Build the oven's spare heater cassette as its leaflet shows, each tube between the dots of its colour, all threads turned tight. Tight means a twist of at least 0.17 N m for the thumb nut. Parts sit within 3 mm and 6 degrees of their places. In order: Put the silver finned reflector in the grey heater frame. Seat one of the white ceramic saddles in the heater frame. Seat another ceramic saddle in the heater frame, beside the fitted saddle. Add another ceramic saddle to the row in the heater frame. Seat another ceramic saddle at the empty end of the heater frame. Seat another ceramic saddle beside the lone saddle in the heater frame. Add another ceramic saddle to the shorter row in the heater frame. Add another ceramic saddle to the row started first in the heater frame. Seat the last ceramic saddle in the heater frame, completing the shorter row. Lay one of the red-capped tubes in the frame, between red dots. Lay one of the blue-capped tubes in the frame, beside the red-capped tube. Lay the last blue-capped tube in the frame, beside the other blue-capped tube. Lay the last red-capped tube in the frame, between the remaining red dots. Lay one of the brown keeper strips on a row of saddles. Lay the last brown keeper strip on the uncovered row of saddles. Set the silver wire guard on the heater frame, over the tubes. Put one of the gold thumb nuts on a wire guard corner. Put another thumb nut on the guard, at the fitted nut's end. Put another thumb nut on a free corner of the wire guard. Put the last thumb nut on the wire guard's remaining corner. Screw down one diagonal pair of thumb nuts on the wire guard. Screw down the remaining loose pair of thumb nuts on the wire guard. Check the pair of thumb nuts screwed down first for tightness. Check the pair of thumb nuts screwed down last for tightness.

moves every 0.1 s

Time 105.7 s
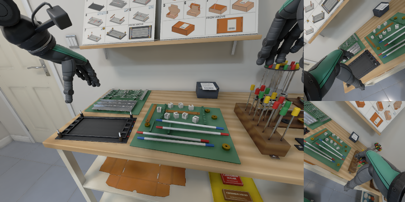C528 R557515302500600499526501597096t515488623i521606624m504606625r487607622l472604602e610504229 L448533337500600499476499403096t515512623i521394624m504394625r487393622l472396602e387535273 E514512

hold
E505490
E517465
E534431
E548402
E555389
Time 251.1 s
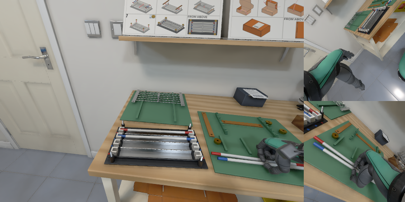C530 R596593312500600506512494599000t517534607i520551604m506543574r490540566l478539559e627552207 L400546261500600500458500409096t515512623i521394624m504394625r487393622l472396602e387539168 E494514

hold
Ri499500504
Rt500504499i499504504
Rt500506497i499502503m500500498r500500498l501500498
Rt501508496i500501502m500500497r500500497
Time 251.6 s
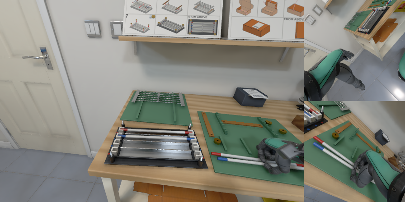C530 R596593312500600506512495599000t517534607i520550603m506543573r490540565l479539559e627552207 L400546261500600500458500409096t515512623i521394624m504394625r487393622l472396602e387539168 E494514

R500505500t501508496m500500497l501501497
R500502500t501508496i500500502m500500497r500500497
R500497500m500500497r500500497l501500498
R500488500m500500497l500500498e500502502
R498478500500500499500t501506497i500499501m500500497r500500497l500500498e500501506
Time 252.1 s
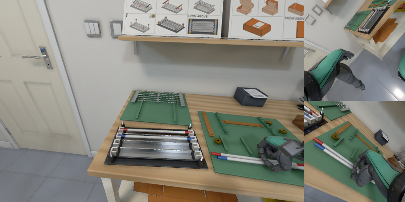C530 R596590311500600505512495599000t518539605i520551605m506544568r490540561l479540555e627552207 L400546260500600500458500409096t515512623i521394624m504394625r487393622l472396602e387539167 E494514

R487472502i500498500m500500497l500500498e503496513
R474473504t500505498i500497500m500500497r500501497l500501498e505491522
R460484507501499499500m500500497l500501498
R451493509l500501498
R447500509501499499500t501506498i501496499m500501498r499501498l500501498
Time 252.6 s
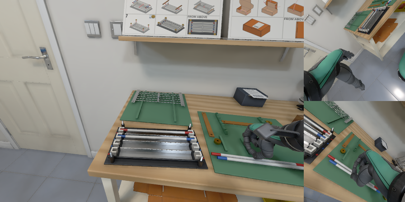C530 R578581315501600506511494599000t517539606i520550606m507544564r491541557l479541552e629546220 L400546261500600500458500409096t515512623i521394624m504394625r487393622l472396602e387539168 E494514

R446501509t501506497
R454501508501499500500t500502499i500500501m500501498r499501499l500501499
R475500504t500502499i499499500m500500501r500501501l500500501
Ri499500500m500500503r500500502l501499502
Rm500499504r500500503l501499503
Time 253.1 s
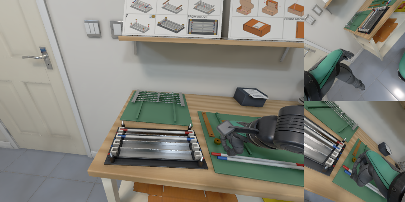C530 R563582318502600507510493599000t517539606i519551607m507544565r490542558l478541552e628537237 L400547261500600500458500409096t515512623i521394624m504394625r487393622l472396602e387539168 E494514

R499501500500502500500t500502499m500500502l501500501
R493506504499508501500t501499499i500502500m500499503r500500502l501499502
R489512508499514501500t500499500i499504501m500498504r500500502l501499504
R489515508499516501500t500493500i498511501m500500507r500497504l500499504
R491515505499513501500t500490501i498512501r500497504l500500503
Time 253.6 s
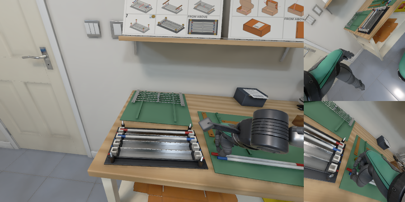C530 R559587320501600505528495596000t517536606i518558608m507543571r490540562l479540557e625533246 L400547261500600500458500409096t515512623i521394624m504394625r487393622l472396602e387539167 E494514

R496509502499508501500r500498503l500500502
Rt500495500m500500502r500500502l500500502
R500500500
Rr500501501l500499501
Rr500501501
Rr500501501
hold
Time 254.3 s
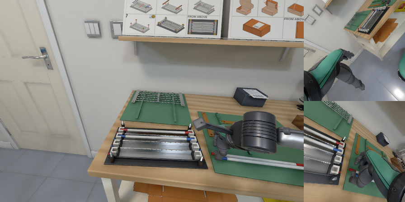C530 R559588321501600504532496595010t517529606i517565608m507543574r490540566l478539559e623532250 L400547261500600500458500409096t515512623i521394624m504394625r487393622l472396602e387539168 E494514

hold
R500505500
R500510501
R500515501
R500516501
R500511500
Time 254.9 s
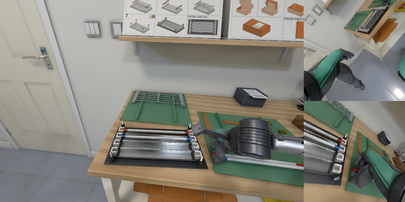C530 R559594321501600504532496595010t517529606i517565608m507543574r490540566l478539559e623534251 L400547261500600500458500409096t515512623i521394624m504394625r487393622l472396602e387539168 E494514

hold
hold
R500501500t500503501i500497500
Rt500505501i500495500
Ri501495500
Ri501495500
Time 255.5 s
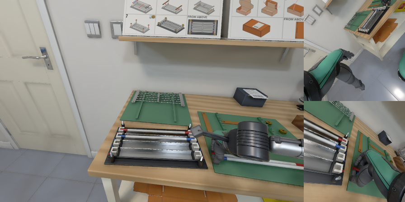C530 R558595321501600504532496595004t517533606i518561608m507543574r490540566l478539559e623534252 L400547261500600500458500409096t515512623i521394624m504394625r487393622l472396602e387539168 E494514

Ri501495500
Rt500501500i500495500
Rt500502500i500495500
Rt501499499i500499499
Rt501502498i501498498m500500498r500500499l501500499
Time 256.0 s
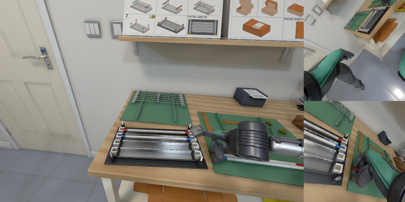C530 R558594321501600504532496595000t517534607i519556608m507543574r490540566l478539559e623534251 L400547261500600500458500409096t515512623i521394624m504394625r487393622l472396602e387539168 E494514

Rt501504497i501496497m500500497r500500497l501500497
Rt501505498m500500497
R500496500t501505498i501494498m500500497r500500497
R500492500m500500497r500500497l501501497
R501485500t500505498m500500497
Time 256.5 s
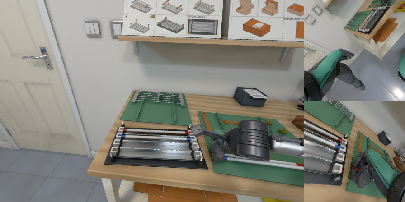C530 R559593321501600504532496595000t518535605i519555608m507543570r490540562l479539556e623534251 L400547261500600500458500409096t515512623i521394624m504394625r487393622l472396602e387539167 E494514

R502481499t500506498m500500497r500500497
R502477500m500500497r500500497l500500498
R503478503
R504484512500504500500i501494497m500500497r500501498l500500498e496491507
R505493519500508500500e492489514
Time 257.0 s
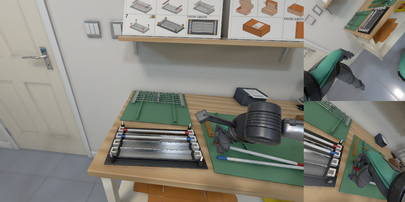C530 R560584323501600504534496594000t517535606i519555608m507543566r491540558l479540553e623531250 L400547261500600500458500409096t515512623i521394624m504394625r487393622l472396602e387539168 E494514

R505498523500511500500
R505500524500511500500i500494496m500501498r499501499l500501499
R506499524501510500500
R508499523501510500500
R509500523500510500500m500501500r500501499l500501499
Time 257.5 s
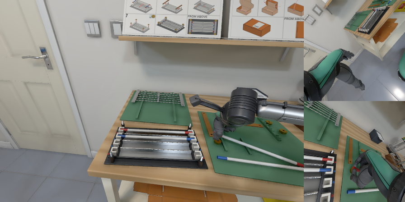C530 R563583335501600504551496586000t517535606i519555608m507544563r490541557l479541551e618528259 L400546261500600500458500409096t515512623i521394624m504394625r487393622l472396602e387539168 E494514

R509500523500510500500
R508503521501510500500
R507506518501509501500
R504511512502506503500e496499505
R501515505502502504500
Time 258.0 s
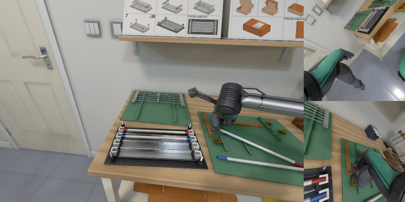C530 R567585344501600505563496577000t517535606i519555608m507545563r490542556l478542551e613527265 L400546261500600500458500409096t515512623i521394624m504394625r487393622l472396602e387539167 E494514

R499514500
R500512499t501504499i501495497r500501500
Rt500501499i500498499
R500502500t500499500i500501500r500499500
Rt500499500i500502500r500499500
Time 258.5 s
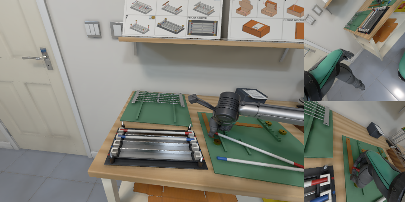C530 R567591345498600506564497577001t517535606i519556608m507545563r490542556l478542551e614529265 L400547261500600500458500409096t515512623i521394624m504394625r487393622l472396602e387539167 E494514

Rt500498500i500502500
Rt500497500i500502500
Rt500495500i499506500m500499502r500500501l500499501
Rt500497500m500499505r500498503l500499503
Rt500499500i499504499m500498507r500499506l500499503
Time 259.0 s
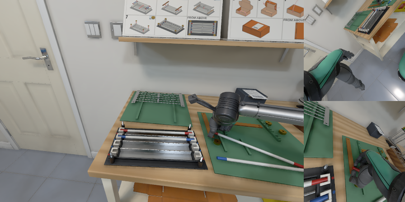C530 R567591345498600506564497577008t517530606i518562608m507544565r490541557l478541552e614529265 L400547261500600500458500409096t515512623i521394624m504394625r487393622l472396602e387539168 E494514

Rm500499507l501499506
R500498500m499500506r500500503l500500504
R500492500r500500502l500500502
R500486500r500500502l500500502
R500482499m500500502
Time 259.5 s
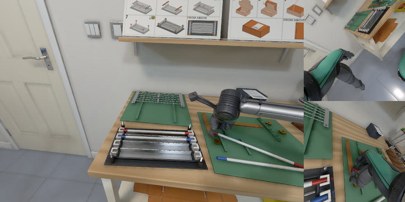C530 R567588345498600506564497577008t517530606i518563608m506543573r490540563l478540557e614528265 L400547261500600500458500409096t515512623i521394624m504394625r487393622l472396602e387539168 E494514

R500483499r500500502
R500488500r500500502l500500501
hold
hold
Rl501499501
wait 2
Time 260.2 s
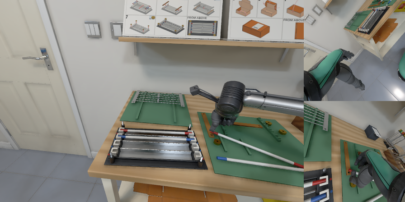C530 R567584345498600506564497577008t517530606i518563608m506543574r490540566l479539559e614527264 L400547261500600500458500409096t515512623i521394624m504394625r487393622l472396602e387539168 E494514

R502488497
R507479493500498500500
R519481479500492499500
R531492465500486499500i500501500
R538498457500483499500
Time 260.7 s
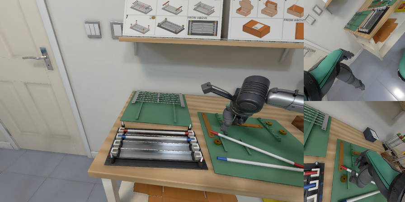C530 R574577337498600506555496583008t517530606i518564608m506543574r490540566l479539560e622530253 L400547261500600500458500409096t515512623i521394624m504394625r487393622l472396602e387539167 E494514

R540499456500483498500t500499500
R539500456499483498500e517536429
R537502458499483498500e508539430
R531512465499484499500e500536438
R524521475499486499500e495525453
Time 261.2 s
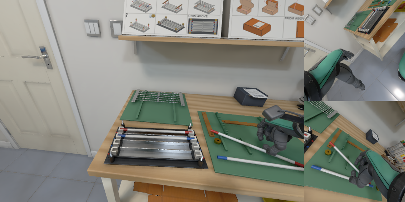C530 R592578315500600506528495596009t517529606i518564608m506543575r490540566l479539560e629547217 L400546260500600500458500409096t515512623i521394624m504394625r487393622l472396602e387539168 E494514

R514527486499489499500e495516469
R505526495499493499500
R500516500
R500507500
R500500500500500500500
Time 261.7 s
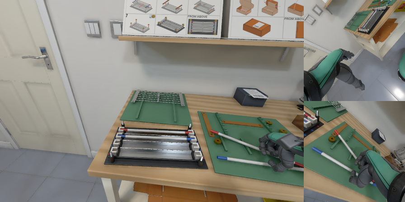C530 R596588312500600505517495598009t517529606i518564608m506543575r490540566l479539560e628551208 L400546261500600500458500409096t515512623i521394624m504394625r487393622l472396602e387539167 E494514

hold
R500499500
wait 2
R500505500
R500511499500499499500
R500516500
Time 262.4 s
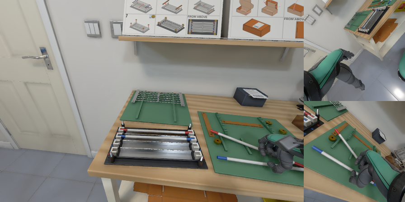C530 R596589312500600505517495598009t517529606i518564608m506543575r490540566l479539560e628551208 L400547261500600500458500409096t515512623i521394624m504394625r487393622l472396602e387539168 E494514

R499516500
R500511500
hold
hold
Rt500502501i500497500
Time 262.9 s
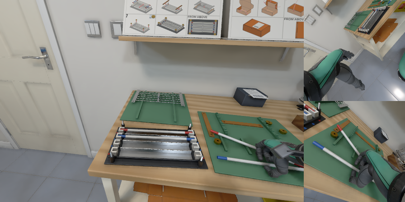C530 R596595312501600505516495599009t517530605i518564608m506543575r490540566l479539560e628551208 L400547261500600500458500409096t515512623i521394624m504394625r487393622l472396602e387539168 E494514

Rt500504501i500495500
hold
Ri500495500
Rt500502500i500495500
hold
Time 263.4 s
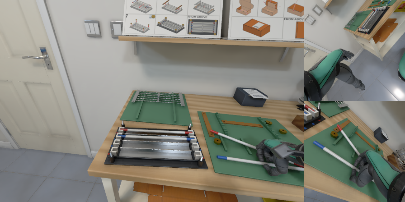C530 R596595312501600505516495599001t517534606i518558608m506543574r490540566l479539560e628551208 L400547261500600500458500409096t515512623i521394624m504394625r487393622l472396602e387539168 E494514

Rt500502500i500495500
Rt500499500i500499500
R500501500t501501499i501498499m500500498r500500499l500500499
Rt501504498i501496497m500500497r500500497l500500497
R500500500t501505498m500500497l501500497
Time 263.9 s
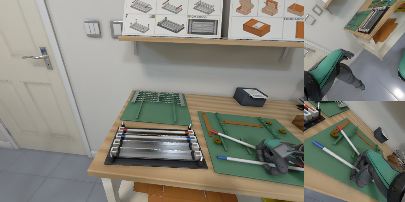C530 R596595312501600505516495599000t518535605i519556607m506543572r490540564l479539558e628551208 L400546261500600500458500409096t515512623i521394624m504394625r487393622l472396602e387539168 E494514

R500497500t501506498i501494498m500500497r500500497
R500492500m500500497r500500497l501501497
R499483500m500500497
R497476500t500506497m500500497r500500497e500501506
R487472502i500494497m500500497r500500497l500500498e502499513
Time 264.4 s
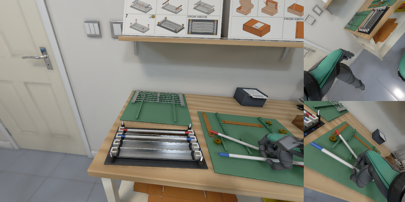C530 R595587312501600505516495599000t518535606i519555608m506543568r491540560l479540554e628551209 L400547261500600500458500409096t515512623i521394624m504394625r487393622l472396602e387539168 E494514

R474473504500499500500
R461483507501499499500t501506498m500500497r500501497l500500498
R452494509501498499500
R447500509501498499500
R446500509501498499500m500501498r499501499l500501499
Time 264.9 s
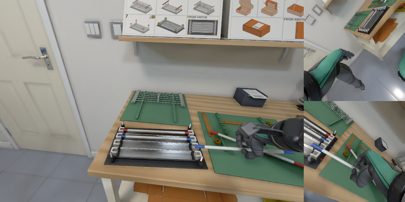C530 R573582316502600506514494599000t517536606i519555608m506543565r491541557l479540552e629543226 L400547261500600500458500409096t515512623i521394624m504394625r487393622l472396602e387539168 E494514

R446500509
R446499509501498500500
R447500509501498500500m500501499r500502499l500501499e478473556
R447500510501498499500e472471554
R447499510501498499500e466473552
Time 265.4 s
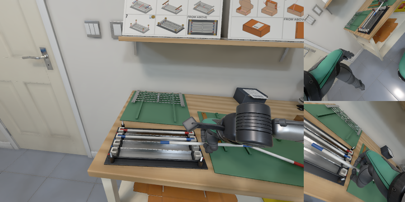C530 R545582322504600507510492599000t517536606i519555608m506545563r490543556l478542551e620528255 L400547261500600500458500409096t515512623i521394624m504394625r487393622l472396602e387539168 E494514

R446499509502498500500e461478548
R446500508502498500500e459483544
R447499509501498499500e455487541
R447499509501498499500e454490535
R451501508501498500500e455493529
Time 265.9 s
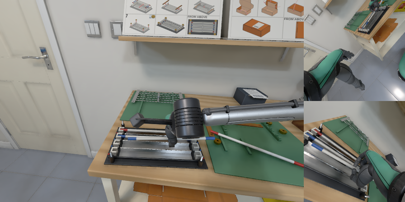C530 R518582327505599509507490599000t517536606i519555608m506545562r490543556l478542551e598519277 L400547261500600500458500409096t515512623i521394624m504394625r487393622l472396602e387539167 E494514

R465506506502498500500
R481510503502497500500
R493509501501498500500
hold
R500501500
